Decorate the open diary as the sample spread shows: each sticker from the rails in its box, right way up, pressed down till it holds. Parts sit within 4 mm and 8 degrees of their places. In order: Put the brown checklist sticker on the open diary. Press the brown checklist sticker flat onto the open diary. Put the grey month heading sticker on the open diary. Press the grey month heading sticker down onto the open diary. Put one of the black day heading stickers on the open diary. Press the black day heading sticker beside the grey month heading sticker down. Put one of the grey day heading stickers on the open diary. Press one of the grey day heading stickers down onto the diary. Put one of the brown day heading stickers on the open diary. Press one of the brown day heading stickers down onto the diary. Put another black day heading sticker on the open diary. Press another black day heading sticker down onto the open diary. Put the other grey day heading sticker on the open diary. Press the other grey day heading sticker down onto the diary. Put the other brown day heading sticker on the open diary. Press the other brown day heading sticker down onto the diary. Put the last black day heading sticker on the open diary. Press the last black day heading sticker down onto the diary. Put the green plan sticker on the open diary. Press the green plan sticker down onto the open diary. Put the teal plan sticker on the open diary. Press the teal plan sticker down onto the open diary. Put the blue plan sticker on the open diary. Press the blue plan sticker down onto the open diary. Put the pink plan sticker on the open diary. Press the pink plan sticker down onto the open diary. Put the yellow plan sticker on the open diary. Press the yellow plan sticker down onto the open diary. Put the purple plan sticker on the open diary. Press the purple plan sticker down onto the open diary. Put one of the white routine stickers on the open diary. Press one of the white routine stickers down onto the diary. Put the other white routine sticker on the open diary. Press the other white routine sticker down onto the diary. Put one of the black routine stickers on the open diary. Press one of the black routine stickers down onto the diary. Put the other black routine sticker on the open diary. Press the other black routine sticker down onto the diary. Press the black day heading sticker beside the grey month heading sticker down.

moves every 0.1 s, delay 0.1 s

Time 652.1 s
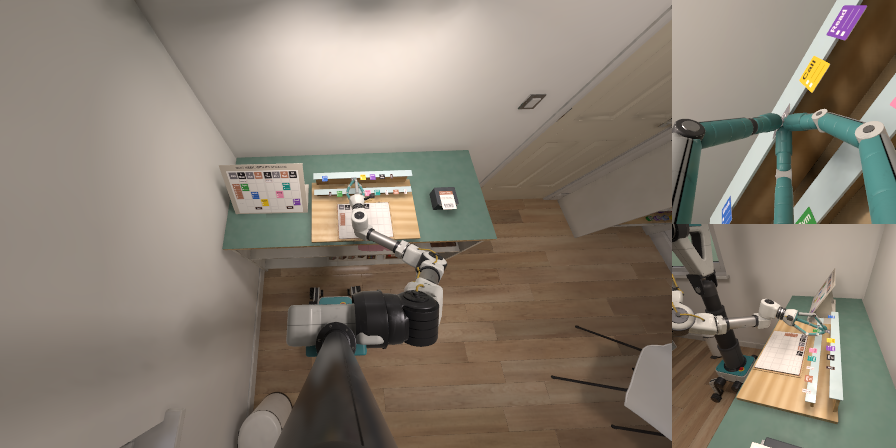C568 R527761422497535594500594465001t500491699i506503699m495503698e595722296

R512499473478500499500t500501500e524480503
R518501471478500499500t500501501
R523503470478500499500t500503501
R525504470477500499500
R526505471477500499500
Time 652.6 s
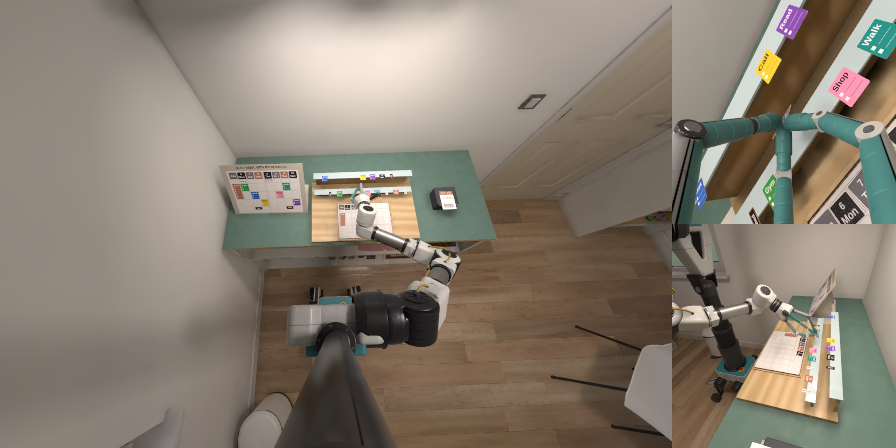C568 R533764410497561579501579439001t500492700i506503699m495503698e605714297

R527509474477499499500
R528514479477499499500t500500498
R529519485477500499500t500498499
R529522490477500499500t500498499
R528524493477500499500
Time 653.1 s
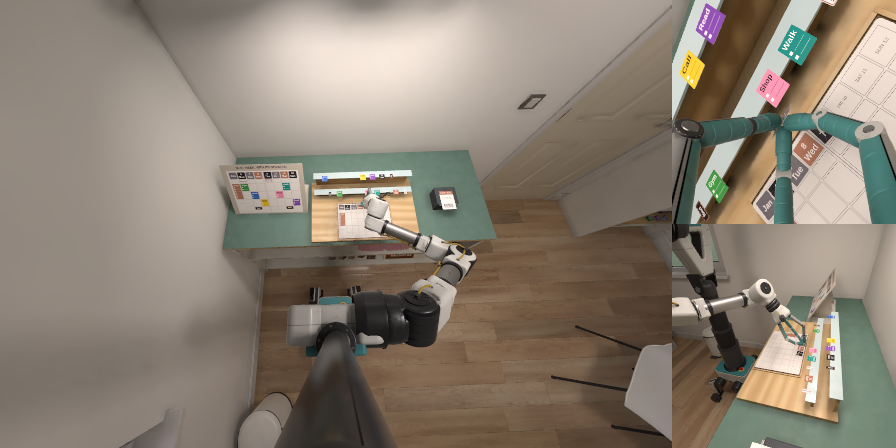C568 R545771400497583556503556417002t500490699i506503699m495503698e614704298

R525522495480500499500t500501500
R520517496484500499500
R511510497490500500500
Rt500502500
R501500499498500500500t500503500
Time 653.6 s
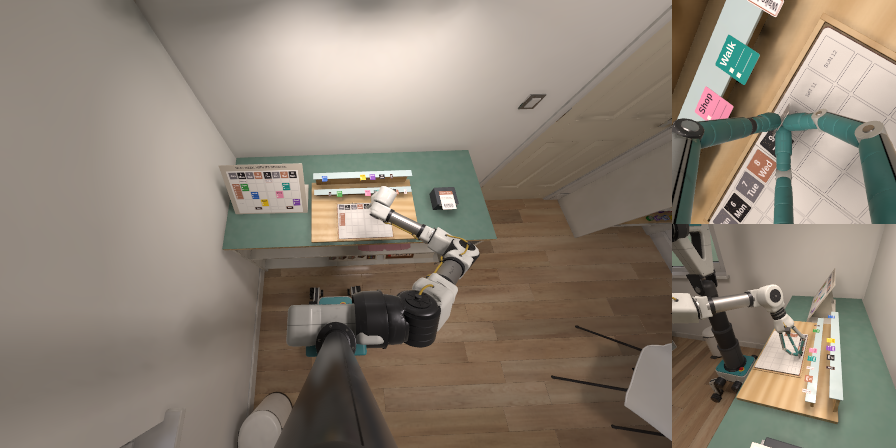C568 R554780397498594535503535406001t500490699i506502698m495502698e614699302

Rt500504500
Rt500503500
R499499499
Rt500502498
Rt500500498
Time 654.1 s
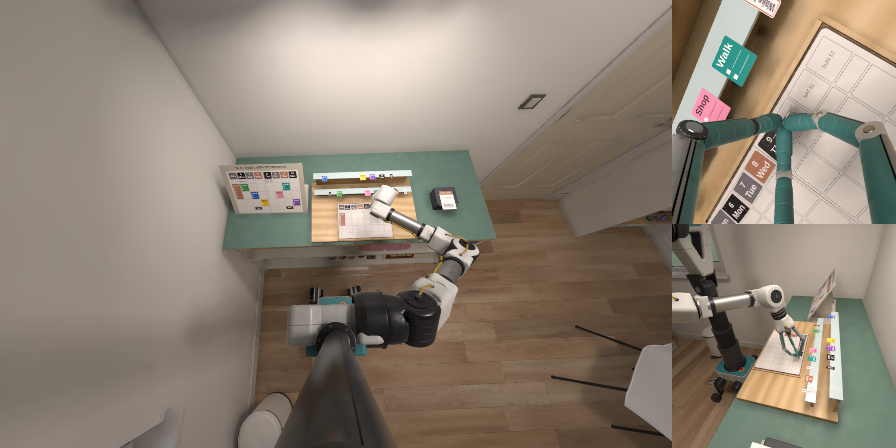C568 R554780397498594534503534406000t500492700i506503699m495503698e614699303

R499500499t500499499
hold
hold
Rt500501501
Rt500502501
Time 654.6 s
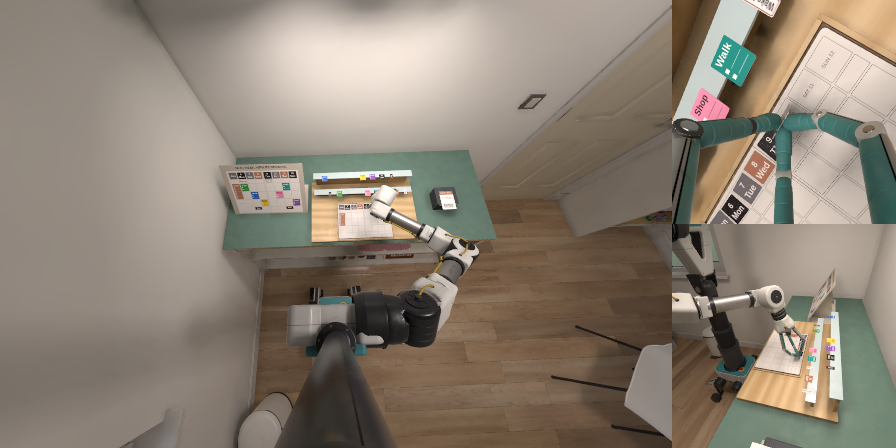C568 R554780397498594534503534406001t500490699i506503699m495503698e614699303

hold
Rt500503500
Rt500503499
Rt500497499
Rt500497499
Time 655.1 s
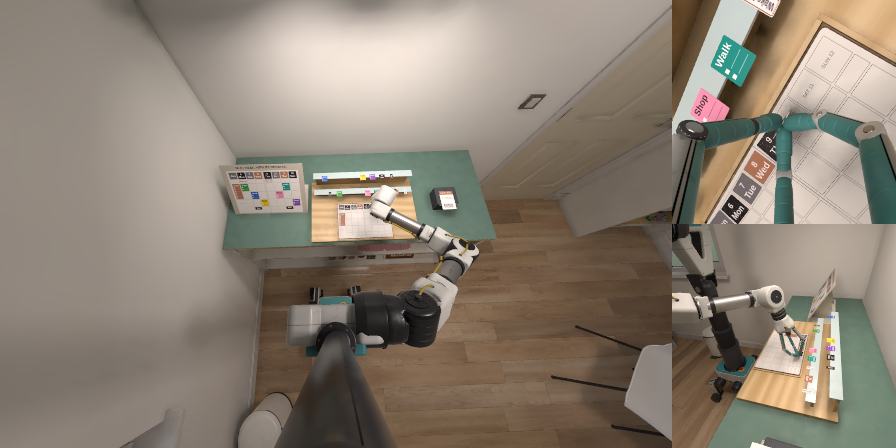C568 R554780397498594534503534406001t500492700i506503699m495503698e614699303

hold
Rt500497499
Rt500496499
Rt500496500
Rt500494501
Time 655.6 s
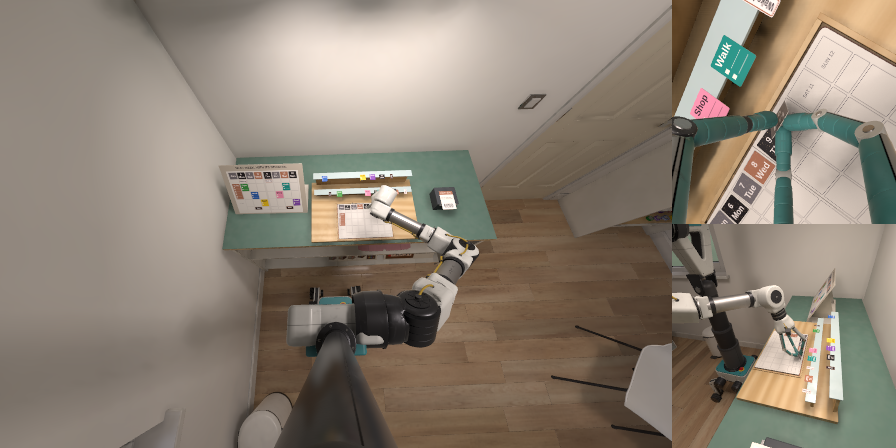C568 R554780397498594534503534406004t500486699i506502698m495502698e614699303

Rt500495501
hold
hold
hold
R500502498497498499500
R501505498494496499500
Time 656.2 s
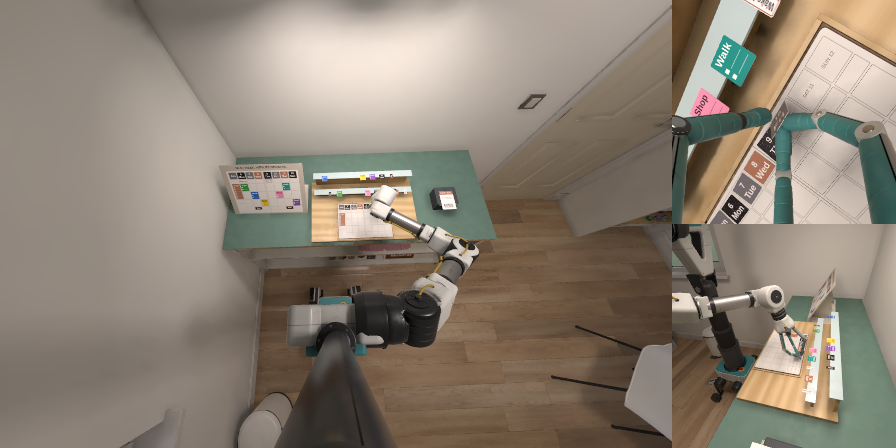C568 R554780397498594534503534406008t500480700i506502698m495502698e614699303

R501506497490495499500
R500505497487497499500
R499502497485499499500
R499501497485500499500
R499501498485500499500
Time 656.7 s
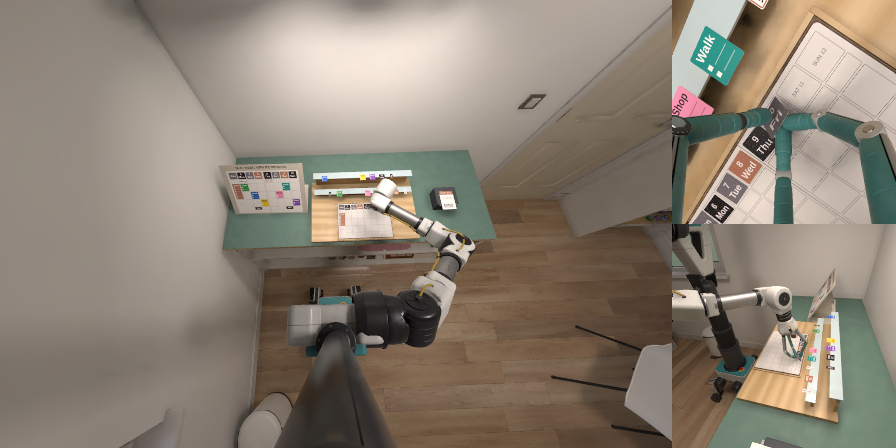C568 R554783395498598519508519402008t500480700i506502698m495502698e611698307

R500503498485500498500
R499503499485500498500
R499504498486500498500
R499504499488500499500
R499505499490499499500
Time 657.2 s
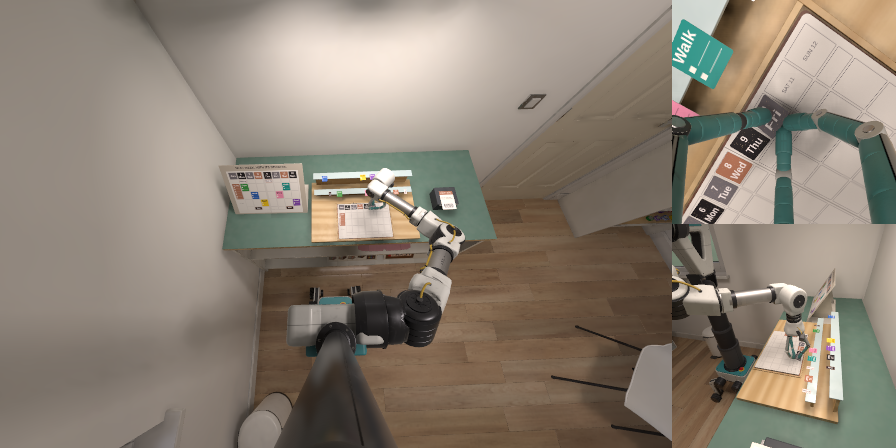C568 R555785393500600499508499400009t500480700i505503699m495503699e603696316

R499506500491499499500
R498506499493500499500
R499507497495500499500t500498501
Rt500498501
hold
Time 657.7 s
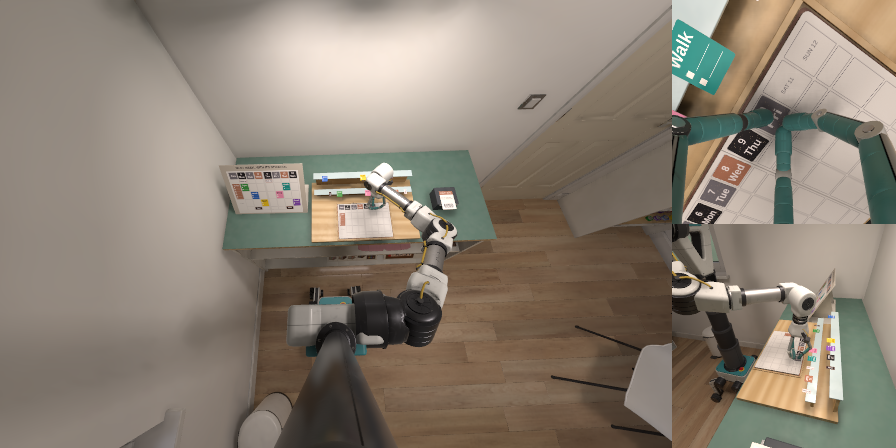C568 R555785394500599489508489401007t500482699i506502698m495502698e597696321

R499507495
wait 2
R500499495
R501492495499500500500
R506489497505500500500
R512489499513501501500
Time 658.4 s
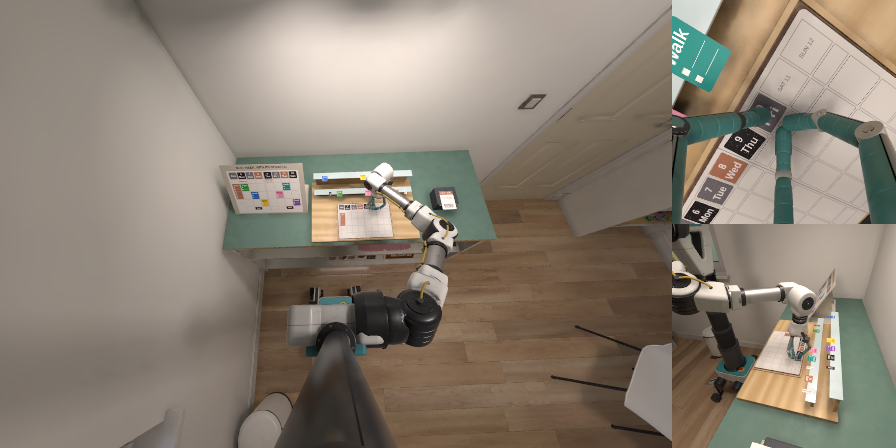C568 R555785392500599489508489401008t500480700i506502698m495502698e597695321

R516491500520501501500t500501499
R518494500523501502500
R517497500524500502500
R517498501524500502500
R517499500524500501500
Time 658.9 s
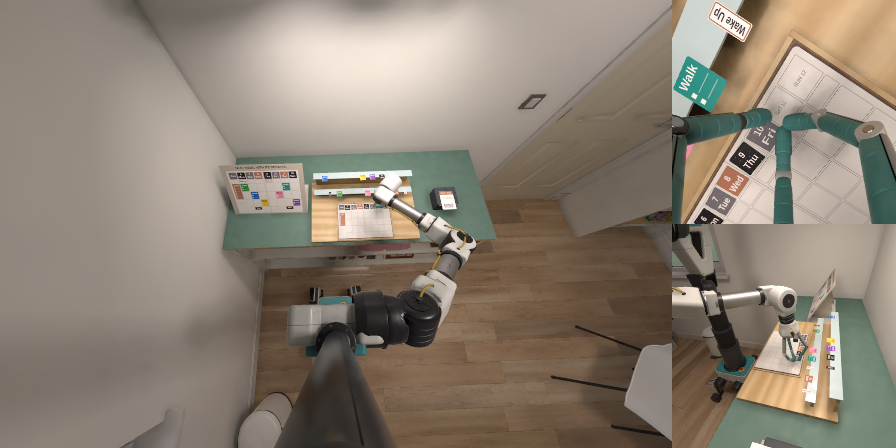C568 R562782395499599516507516402008t500481699i506502698m495502698e611695309

R517499501524501501500
R517499501524501502500
R517499501525501502500
R517500501525500502500
R516500501525500502500
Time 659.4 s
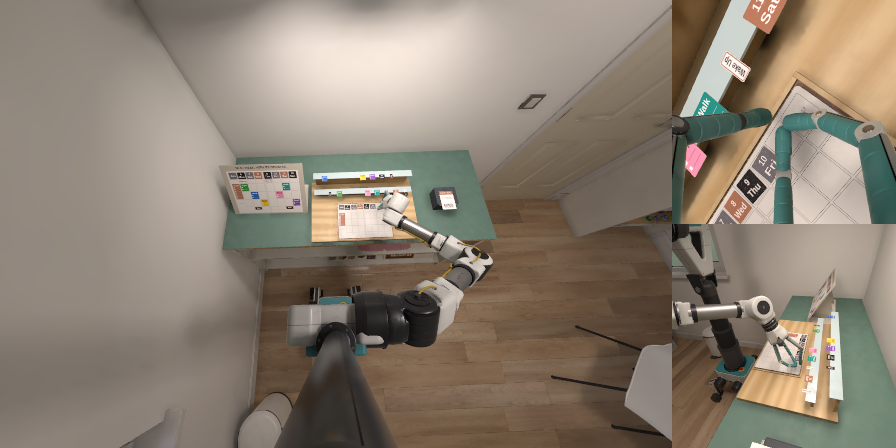C568 R569782398498588548505548412008t500481699i506502698m495502698e622697293

R517501502525500502500
R517501502525501501500
R517501502525501501500
R516501502525500501500
R515501502525500502500
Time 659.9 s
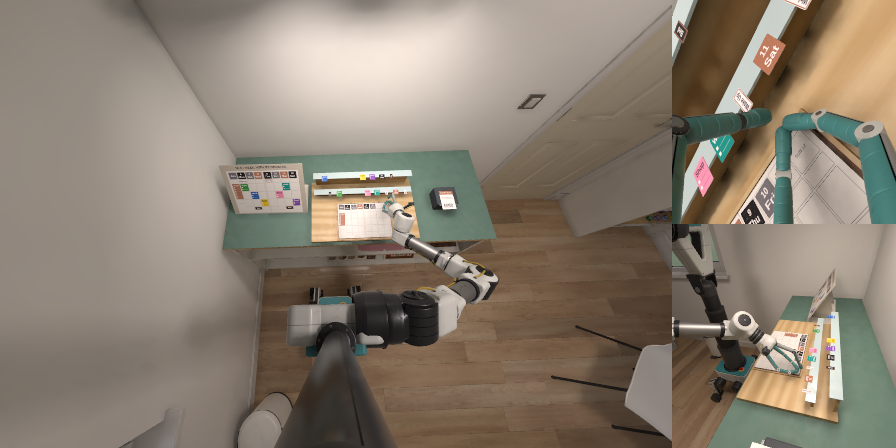C568 R576781402497566575503575434008t500481699i506502698m495502698e626702278

R515502502525500502500
R514502502522500501500
R513501501519500501500e465545460
R511500501516500501500e461543465
R511502500514501500500e464536473
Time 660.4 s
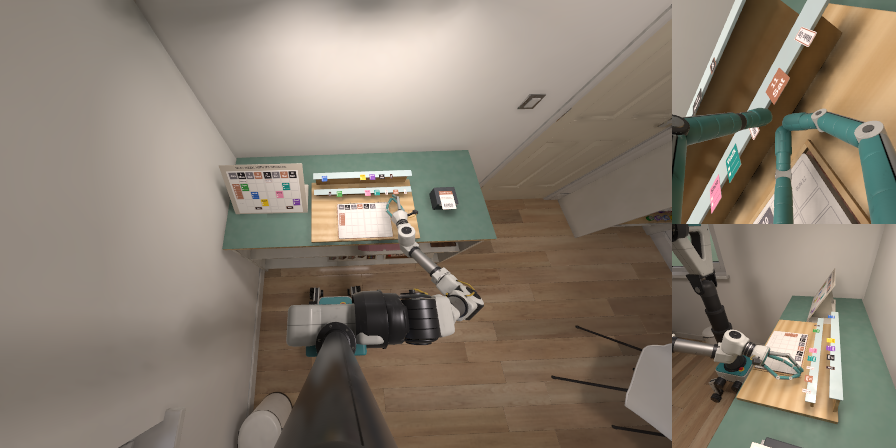C568 R582779405496540591501592460008t500481699i506502698m495502698e618717262

R510504499512501500500e474525483
R510506499511501500500e489509496
R508504500510501500500e506494510
R506500501509500500500e517484517
R503498501506499500500e517485515
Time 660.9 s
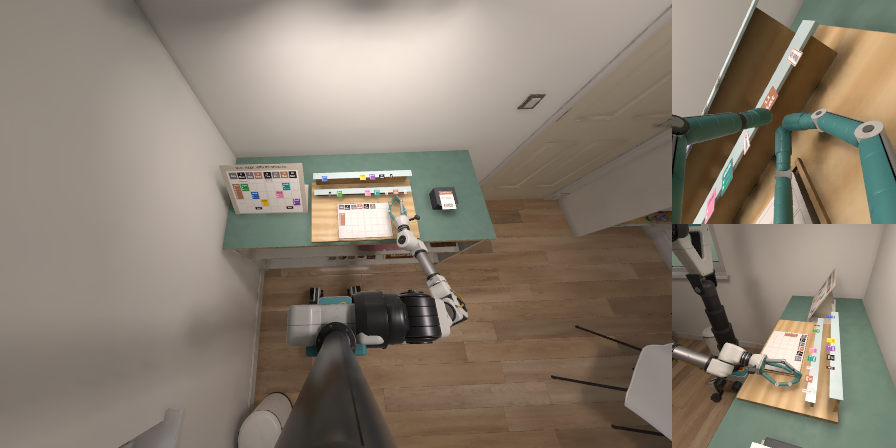C568 R587781406498525597500597475008t500481699i506502698m495502698e608727256

hold
hold
hold
hold
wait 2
R498497499
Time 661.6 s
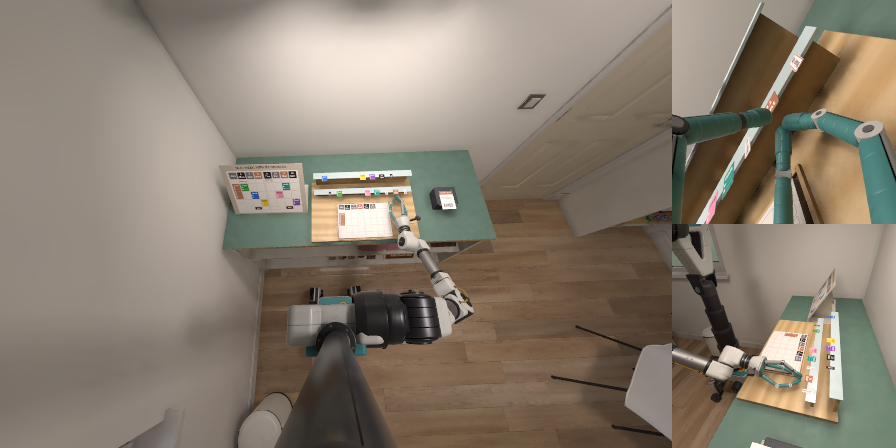C568 R587781406497521598500598479008t500481699i506502698m495502698e612723259

R498496500
hold
hold
hold
R498498504
R498498510
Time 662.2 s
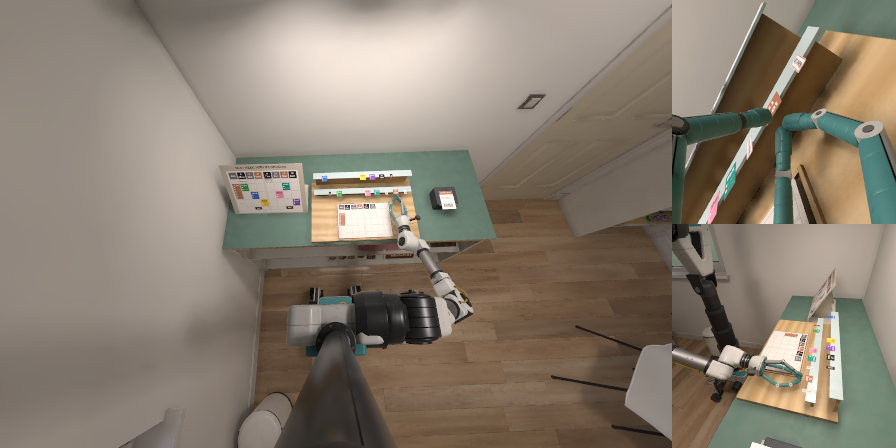C568 R587780406497521598500598479008t500481699i506502698m495502698e612723259

R498498513
R498498513
R498497509
R498496505
hold
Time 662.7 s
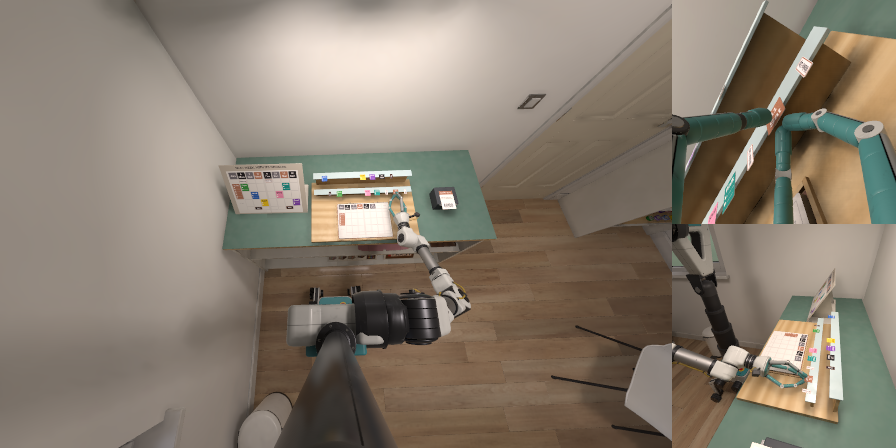C568 R587780411497521598500598479008t500481699i506502698m495502698e611724263

hold
hold
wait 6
R499498498t500502501
hold
Rt500502501
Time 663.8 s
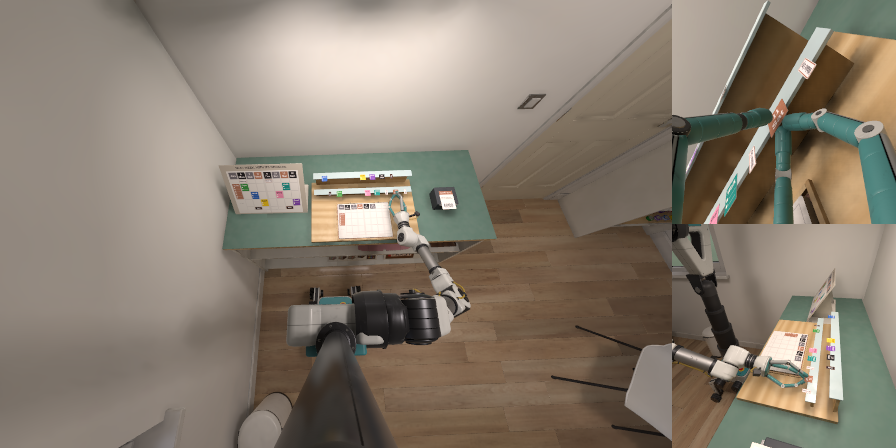C568 R587780411497521598500598479007t500482699i506502698m495502698e610724263

R499498499t500503501
Rt500503500
Rt500504500
Rt500505499
Rt500505499
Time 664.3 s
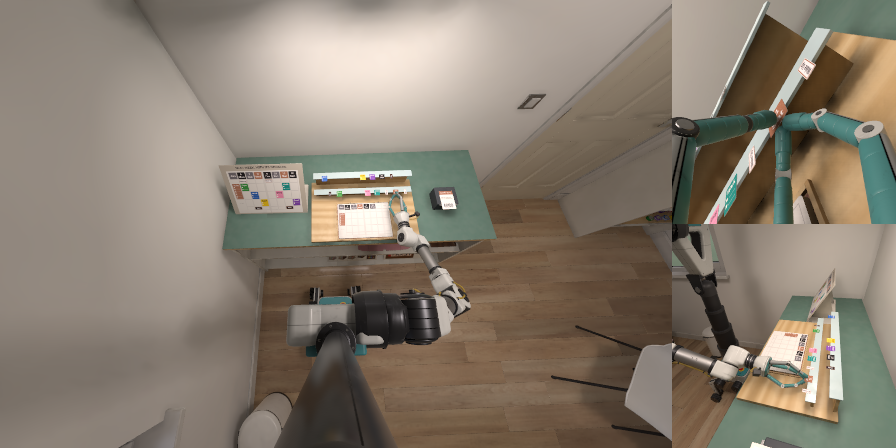C568 R587780411497521598500598479004t500487700i506502698m495502698e610724263

Rt500504500
Rt500504500
Rt500504500
Rt500505499
Rt500506498
hold
hold
Rt500505498
Rt500504498
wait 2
R499497499
R499494499t500505498
R499492499
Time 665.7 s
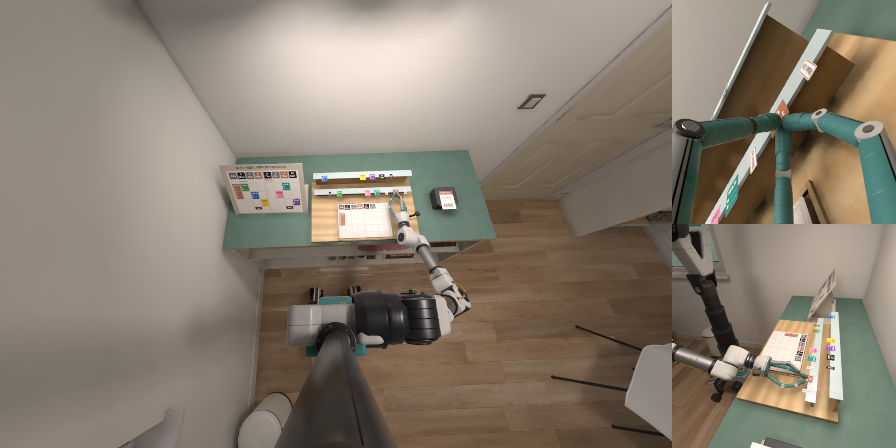C568 R587779411497521598500598479001t500491699i506502698m495502698e611724263

R499490498t500505499
R498487494496500500500t500503500
R495483491493500500500t500502501e472525469
R487478492492498500500t500500501e439544463
R494485488491499500500t500499500e411553466
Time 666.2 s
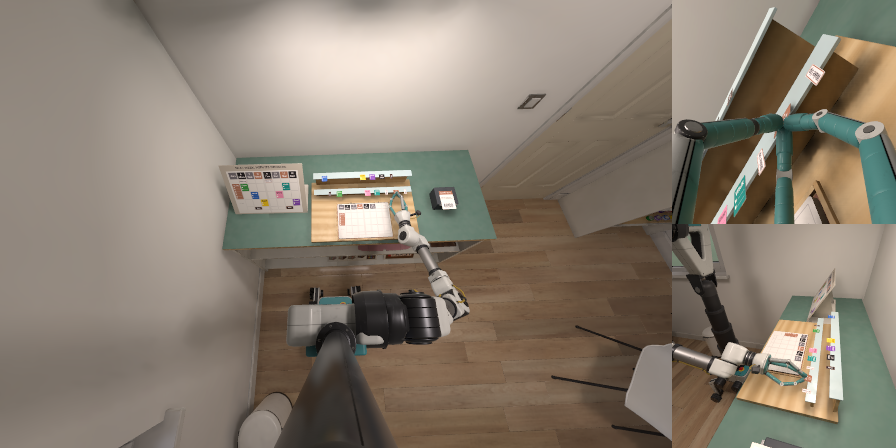C568 R586776410497525597500597475000t500492700i505503699m495503698e608726258

R503493485489500499500e416542478
R509501482487502498500t500499499e439525488
R504501483485501498500t500499499e457514498
R495501484482501499500
R486500488478501499500t500501499e475507515
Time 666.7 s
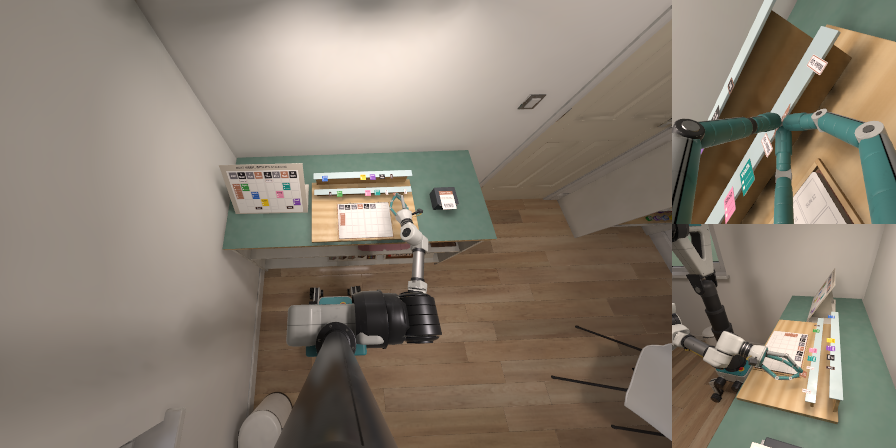C568 R586774405496539592501592461002t500490700i506502698m495502698e579742249

R479500491476501499500t500501500e485504524
R476500495475501499500e491501532
R474500497475500499500t500502501e493499539
R473500498474500499500
R472500498474500499500t500503500e501493546
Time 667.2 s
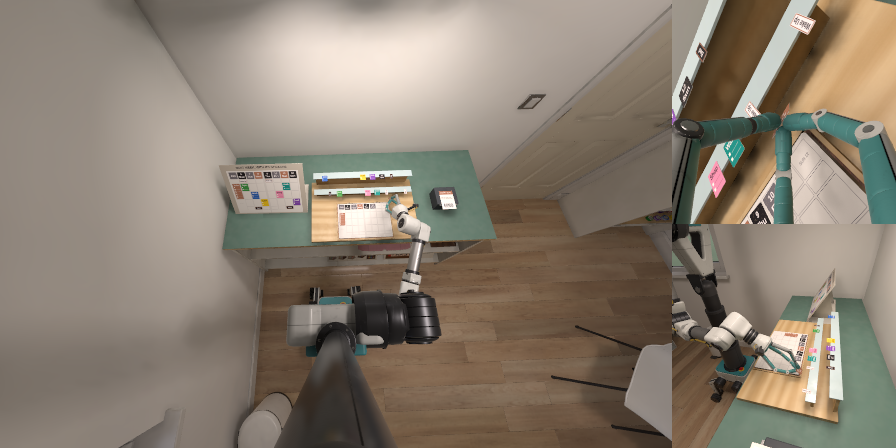C568 R578776401497566575502575434001t500490700i506502698m495502698e571744258

R472501498475500499500e510488548
R473501498475500499500t500503499e515485550
R474502498476500499500e516482550
R475501498477500499500t500501498e513481550
R481501498482499499500t500500498e509484539
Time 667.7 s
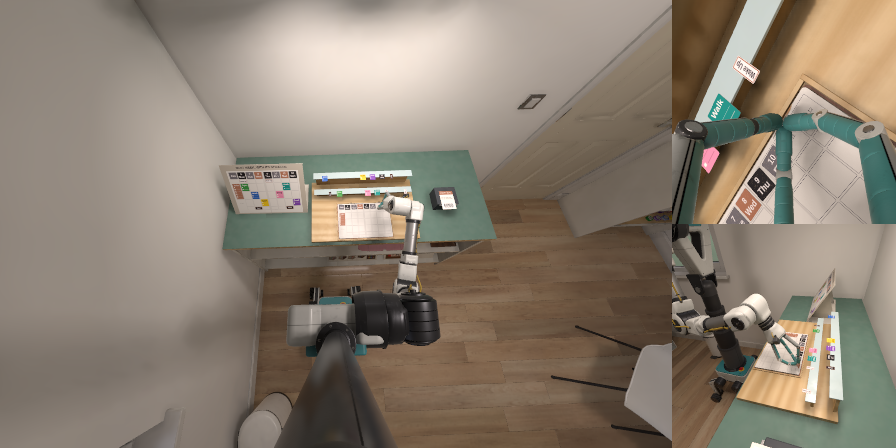C568 R567779399498587549503549413000t500492700i506503699m495503698e573740276

R488499498t500499499e505489524
Re503495511
Rt500500501
Rt500503501
R499499500500500500500t500503501
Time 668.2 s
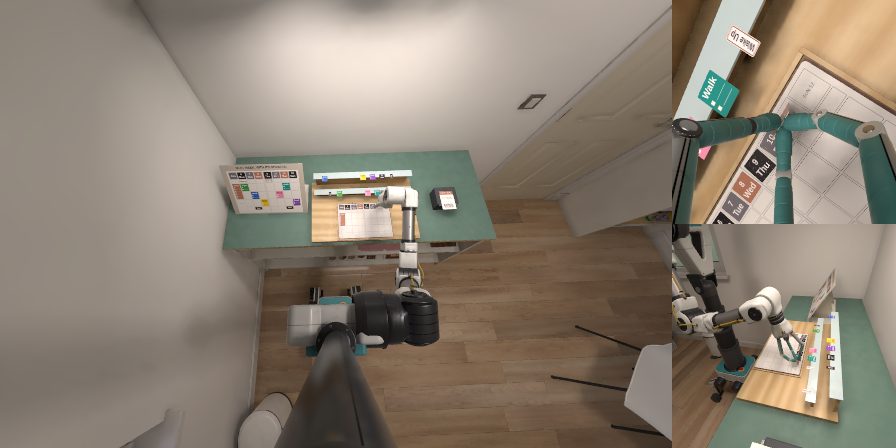C568 R563780397498594534504534406001t500490699i506502698m495503698e575736286

hold
hold
Rt500502498
Rt500497499
hold
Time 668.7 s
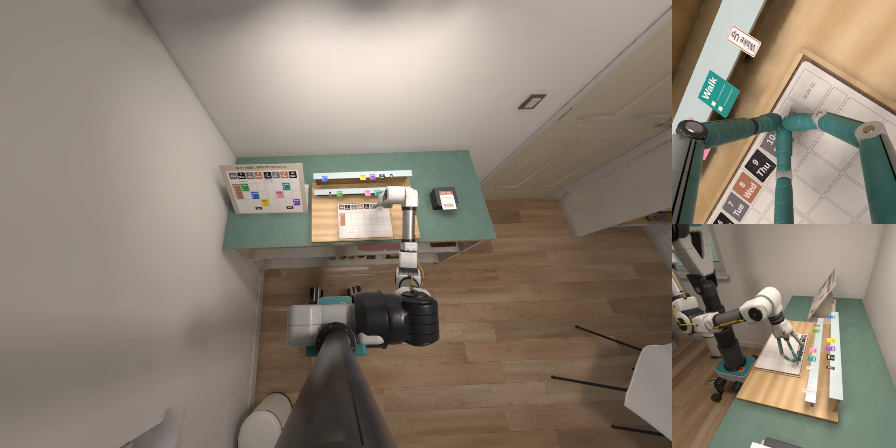C568 R563780397498594534503534406001t500492700i506503699m495503698e575736286

Rt500497499
Rt500496499
Rt500496500
Rt500494501
Rt500494501
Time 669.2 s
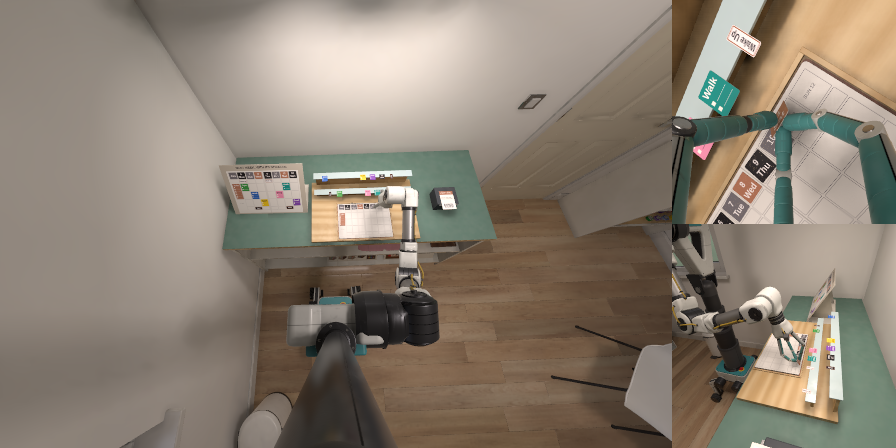C568 R563780397498594534503534406004t500486699i506502698m495502698e575736286

hold
hold
hold
R500502498497498500500
R502505497494496500500e512491511
R502506496490496499500e518485519
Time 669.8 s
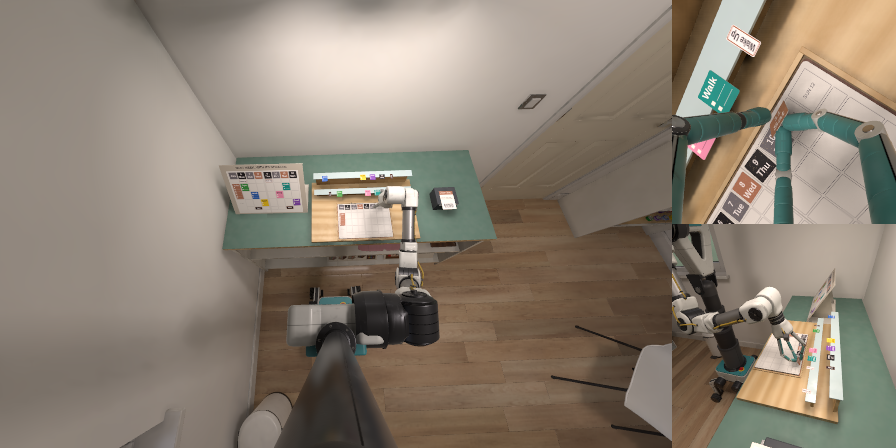C568 R563780397498594534504534406008t500480700i506502698m495502698e575736286

R501505496487498499500e521480525
R500502497486499499500e518477530
R499502497485500499500e515476533
R500502498485500499500e512475533
R499503498485500499500e509474534
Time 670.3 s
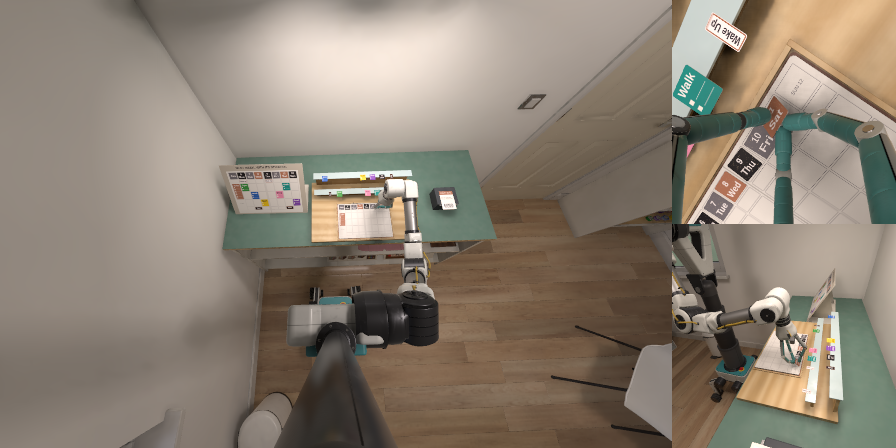C568 R563783395498599517507517402008t500480700i506502698m495502698e582729295

R500503499485500499500
R500503499486500499500e501477529
R499504499488500499500
R499505499490500499500t500501500e499482523
R499506499492500499500e498484520
